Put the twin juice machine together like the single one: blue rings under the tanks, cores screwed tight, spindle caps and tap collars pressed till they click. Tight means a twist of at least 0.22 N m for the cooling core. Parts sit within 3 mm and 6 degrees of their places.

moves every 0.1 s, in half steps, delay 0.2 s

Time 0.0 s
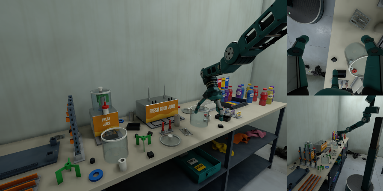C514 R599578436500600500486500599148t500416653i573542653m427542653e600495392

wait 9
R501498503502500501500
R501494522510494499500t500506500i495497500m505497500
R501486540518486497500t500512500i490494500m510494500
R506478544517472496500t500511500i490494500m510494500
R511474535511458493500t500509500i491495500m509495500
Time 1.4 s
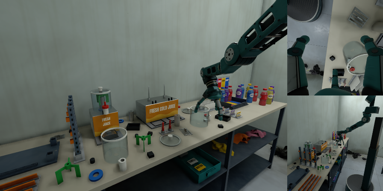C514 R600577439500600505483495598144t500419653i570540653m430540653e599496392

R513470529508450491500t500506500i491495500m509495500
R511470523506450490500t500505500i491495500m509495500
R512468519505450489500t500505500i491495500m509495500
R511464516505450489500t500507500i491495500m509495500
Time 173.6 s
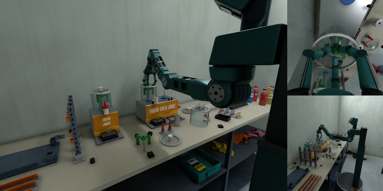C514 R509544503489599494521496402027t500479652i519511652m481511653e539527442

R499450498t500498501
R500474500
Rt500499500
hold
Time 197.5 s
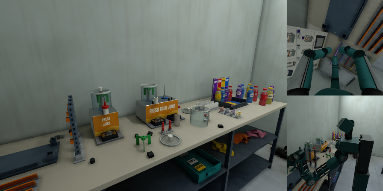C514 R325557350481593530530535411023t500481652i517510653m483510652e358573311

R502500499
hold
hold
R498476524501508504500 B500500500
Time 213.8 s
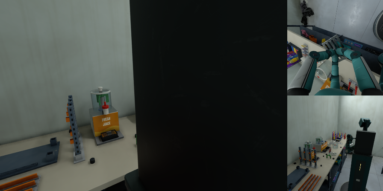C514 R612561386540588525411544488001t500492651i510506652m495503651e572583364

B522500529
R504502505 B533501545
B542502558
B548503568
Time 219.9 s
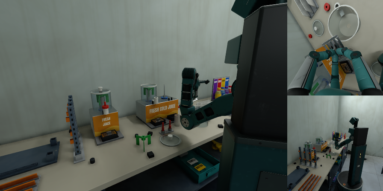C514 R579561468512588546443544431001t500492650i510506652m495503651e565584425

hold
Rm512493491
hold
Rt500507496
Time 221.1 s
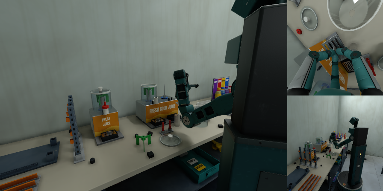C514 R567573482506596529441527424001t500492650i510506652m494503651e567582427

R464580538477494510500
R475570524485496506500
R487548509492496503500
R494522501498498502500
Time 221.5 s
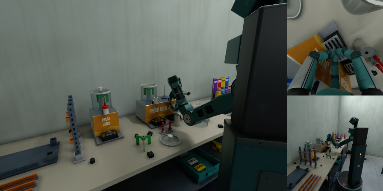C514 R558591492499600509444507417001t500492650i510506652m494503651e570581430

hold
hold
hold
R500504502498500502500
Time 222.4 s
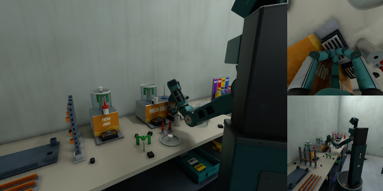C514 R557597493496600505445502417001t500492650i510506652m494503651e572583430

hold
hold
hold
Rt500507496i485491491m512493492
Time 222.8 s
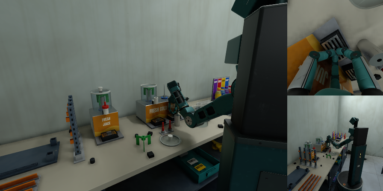C514 R557599493496600505445502417001t500492650i510506652m494503651e572584429

Rt500500499i493496495m503498497
Rt500492501i502501499m493504500
Rt500490502i505503500m490506501
Rt500490502i506503500m489506502
Rt500495501
Ri502501501m498501501
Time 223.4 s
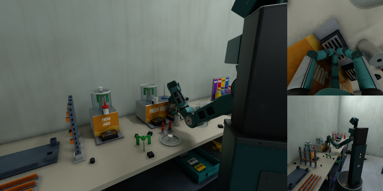C514 R557599493496600505445502417010t500486651i512507652m490506651e572584429

Rt500501500
Rt500501500
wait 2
R500498500
R500488500e500486500
R500474500e500472500
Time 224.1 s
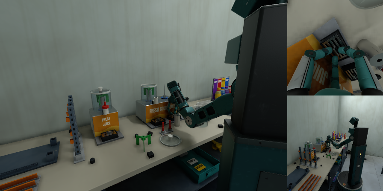C514 R557599493496600506445502417021t500482652i516509653m484509653e572584429

R500462500e500460500
R500454500e500454502
R500444500e497450506
R500450500e498454504
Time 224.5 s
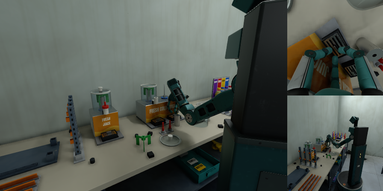C514 R557594493496600505445502417021t500482652i516509653m484509653e572578429

R500458500e500458502
R500460500e500460500
R500460500e500460500
R500460500e500460500
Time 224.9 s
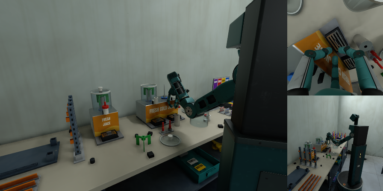C514 R557583493496600505445502417021t500482652i516509653m484509653e572568429

R500460500e500460500
R502462500e500462500
R502462500e500462500
R500462500e500462500
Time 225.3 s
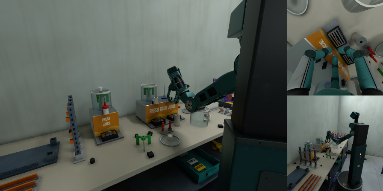C514 R557574493496600505445502417021t500482652i516509653m484509653e572559430

R500462500e500462500
R500468500e500464498
R500478500e503470494
R500490498
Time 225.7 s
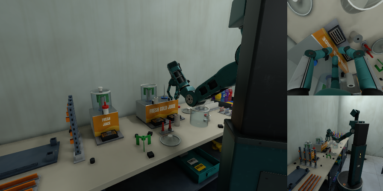C514 R557566493496600505445502417021t500482652i516509653m484509653e572551430

hold
R500500500
hold
hold
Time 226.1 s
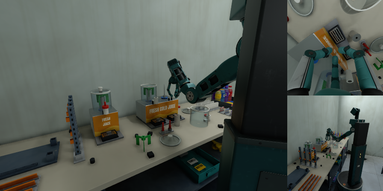C514 R557563493496600505445502417021t500482652i516509653m484509653e572547429

R506488503505510515500t500497500i501501500m498501500
R512478503511520529500t500492500i506504500m493504500
R518482504516528542500t500487500i511506500m489506500
R522490502519534550500t500484500i515508500m486508500
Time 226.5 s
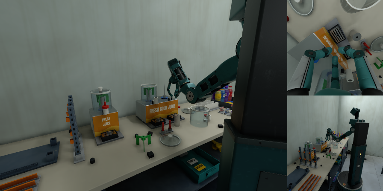C514 R557562493492599507442501418021t500481652i517510653m484509653e573547429

R524492501517538552500t500483500i516509500m484509500
R522492498515540552500t500482500i516510500m484510500
R523492496510540553500t500482500i516509500m483510500
R525492495509540553500t500482500i516510500m484510500
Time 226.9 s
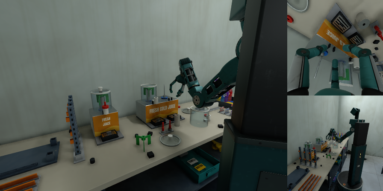C514 R561559494462589525426487434055t500464652i531518653m470518653e583554426

R527492495507542553500t500482500i517510499m484509500
R525494495503544553500t500483500i517510499m484509500
R525494495499544552500t500483500i516509500m484509500
R527494493497542552500t500487500i512507500m487507500
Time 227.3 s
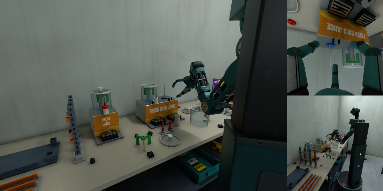C514 R565556494442567546419459457100t500441653i550529653m450529653e592562418

R527494493497542552500
R527494491495544552500m497502499
R527494489493544550500
R525494489491542549500
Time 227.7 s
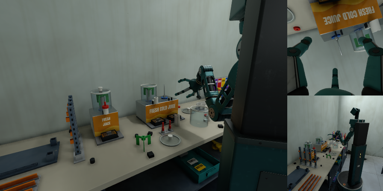C514 R571555493438543566432428483138t500423653i567539653m433539653e598567409

R525494489491542551500
R527494489489544551500
R527496491487544551500
R525498491485544551500
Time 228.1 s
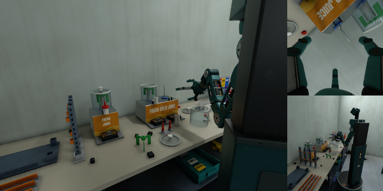C514 R577553491450526583463407506139t500422653i567539653m432539652e600571401

R523500490485544549500
R521504492483542548500
R521504494483542548500
R521506494481544548500
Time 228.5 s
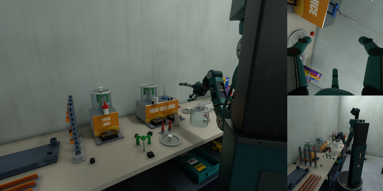C514 R583552489472520594505403523139t500422653i567539653m432539652e600573396

R519508494479544548500
R517510494477542548500
R515510494477542546500
R513510493475542546500
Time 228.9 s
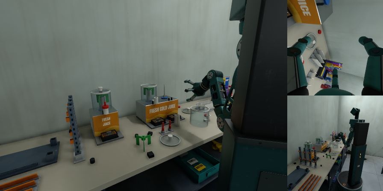C514 R588554487495528596548417527139t500422653i567539653m432539652e600573395

R513510493475542548500
R513512493475542546500
R511512493473542545500
R509510493471542545500
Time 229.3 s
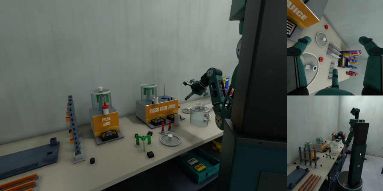C514 R592556486511546588581444519139t500422653i567539653m432539652e600572398

R509514491469542545500
R509516491467540545500
R509520489463538542500
R508524485462536540500
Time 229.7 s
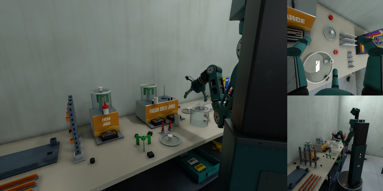C514 R594560483517569571597478499139t500422653i567539653m432539652e601570404

R508528481458536540500
R508532479456534540500
R511534475454532537500
R511536473454530533500
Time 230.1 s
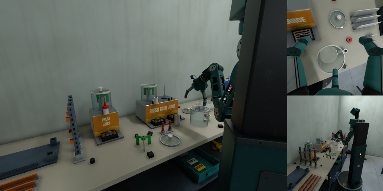C514 R595566480508590543596504473139t500422653i567539653m432539652e604567410

R509538475463522524500
R506534481474514513500
R503520488487506507500
R500506496496502502500
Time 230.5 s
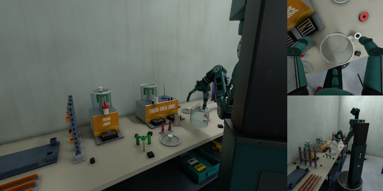C514 R597574473490599512585515450139t500422653i567539653m432539652e608566411

hold
R500500500
R500502500
R500512500
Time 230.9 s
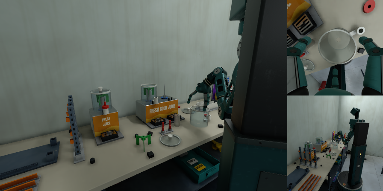C514 R597576472488599506583514447139t500422653i567539653m432539652e609566411

R502524500
R502530500
R502530500
R500530500
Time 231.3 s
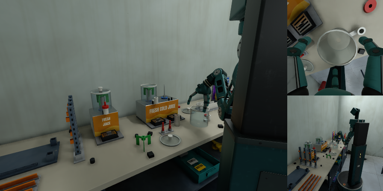C514 R597579472488599506584514447139t500422653i567539653m432539652e609567409

R500526502
R500516500
hold
hold
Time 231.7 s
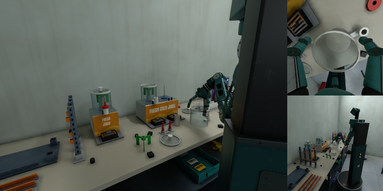C514 R598586472488599506584514447139t500422653i567539653m432539652e608569406

R500500500t500503500i498499500m503498500
Rt500505500i496498500m505497500
Rt500505500
Ri497498500m504497500
Rt500502500i497498500m504497500
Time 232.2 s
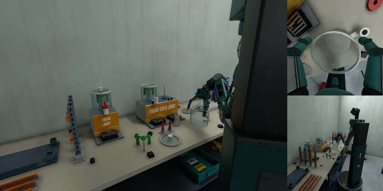C514 R598586472488599507584514447134t500425653i565538653m435537652e608569405

Ri497498500m505497500
Rt500502500i497498500m505497500
Rt500503500i497498500m505497500
Rt500504500i501500500m500500501
hold
Rt500507501i489494501m512493501
Rt500515501i476486501m525486499
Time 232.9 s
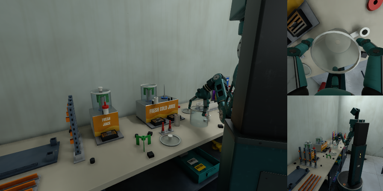C514 R597586472488599507584514447122t500431653i562536653m441534653e608569405

Rt500524500i466481498m534480496
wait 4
R502484500
R500470500
R500464500
